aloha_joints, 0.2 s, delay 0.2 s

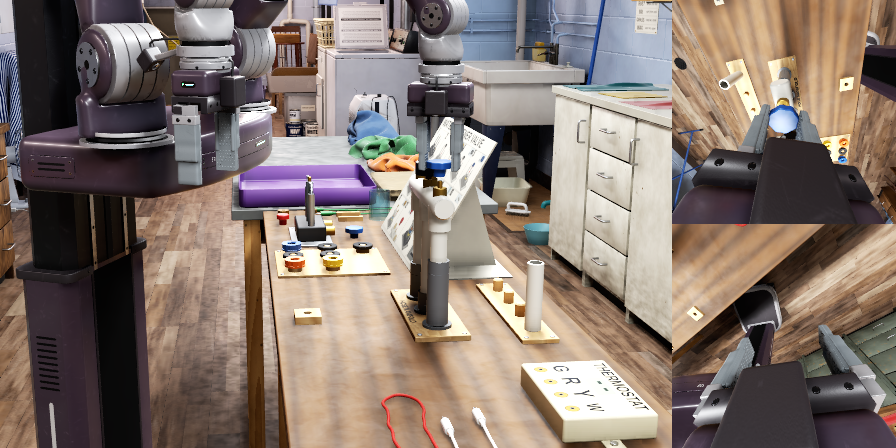R joints 29 -19 29 134 0 36 -28, 234 -283 321, 0 0 -100, 0 -100 0, 94. L joints -15 34 -4 111 0 38 -73, 445 89 278, 0 0 -100, -100 -4 0, 40. Torso joints 819. Base. Camera 759 -1335 527, -31 92 -23, 95 32 0
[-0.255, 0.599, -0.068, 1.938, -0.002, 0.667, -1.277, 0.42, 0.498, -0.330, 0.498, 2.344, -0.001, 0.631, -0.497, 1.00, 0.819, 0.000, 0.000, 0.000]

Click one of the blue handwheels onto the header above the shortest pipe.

[-0.253, 0.631, -0.044, 1.937, -0.003, 0.609, -1.278, 0.32, 0.498, -0.330, 0.498, 2.343, -0.001, 0.631, -0.497, 1.00, 0.819, 0.000, 0.000, 0.000]
